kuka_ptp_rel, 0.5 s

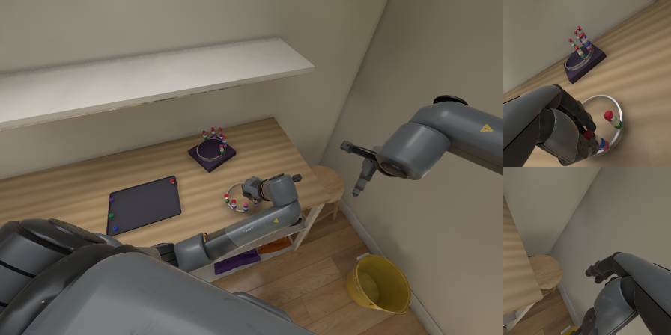R joints 69 70 -65 118 -125 81 -98, 520 -144 1073, 0 0 -100, 96 -28 0, 96, tips 17 -13 122, 29 106 123, 6 107 125, -18 107 121. L joints 8 12 -43 99 -22 -108 104, 469 145 866, 1 0 -100, -41 -91 0, 10, tips 17 -33 124, 25 -60 125, 6 -60 124, -13 -40 67. Torso joints 752. Camera 121 28 1500, 58 23 -78, 36 -93 0

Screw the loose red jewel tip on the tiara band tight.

R: PTP_REL {A1 0.06, A2 -0.17, A3 -0.03, A4 0.01, A5 -0.08, A6 0.15, A7 0.10}
L: PTP_REL {A1 -1.69, A2 7.17, A3 -3.17, A4 5.97, A5 2.67, A6 7.59, A7 -8.21}
L: GRIP(0.0)
L: SET_thumb({thumb_x 0.9, thumb_y -6.2, thumb_z -1.7})
L: SET_index({index_x -1.1, index_y 2.2, index_z -1.2})
L: SET_middle({middle_x 0.0, middle_y 1.7, middle_z -1.0})
L: SET_ring({ring_x 0.0, ring_y 0.0, ring_z -3.1})
